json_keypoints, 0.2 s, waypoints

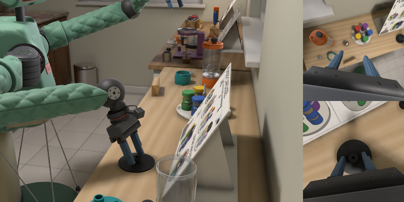R 446 -729 24, 31 -23 -92, -59 -81 0, 50. L 712 -170 405, 25 -33 -91, -80 -61 0, 61. Camera 306 -1674 575, 18 91 -36, 98 -20 0
{"right": {"points": [408.5, -701.5, 134.1, 466.5, -701.3, 23.4, 425.5, -757.5, 23.7]}, "left": {"points": [681.8, -131.2, 514.0, 679.4, -194.9, 404.6, 743.6, -146.0, 404.5]}}

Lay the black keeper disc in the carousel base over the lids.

{"right": {"points": [407.7, -701.0, 130.6, 455.3, -716.5, 20.4, 436.9, -741.7, 20.4]}, "left": {"points": [682.0, -131.1, 513.9, 679.5, -194.8, 404.5, 743.7, -145.9, 404.4]}}
